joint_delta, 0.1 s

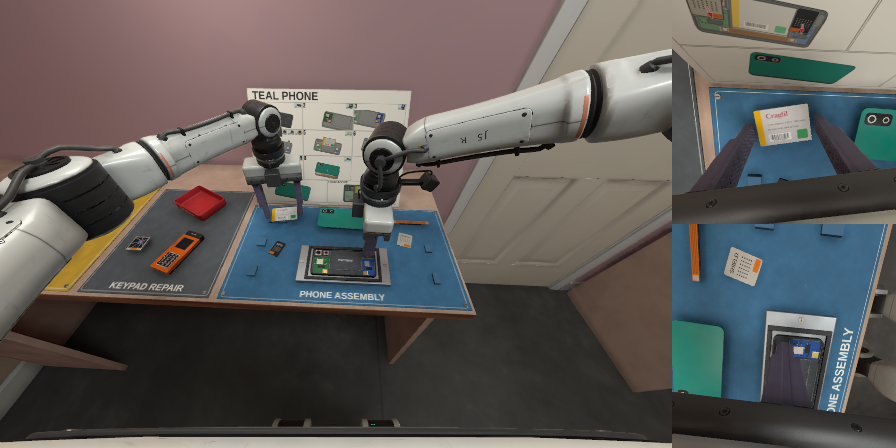R joints 110 19 -121 96 -72 65 -16, 454 -76 41, 0 0 -100, -100 9 0, 0. L joints 83 17 -85 54 83 -88 45, 601 148 21, 0 0 -100, 14 -99 0, 82. Torso joints 347. Base. Head 0 48. Camera 149 0 472, 67 0 -74, 0 -100 0

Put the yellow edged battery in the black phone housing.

R499500500500500499500500 L499500500500499501500485 B500500500
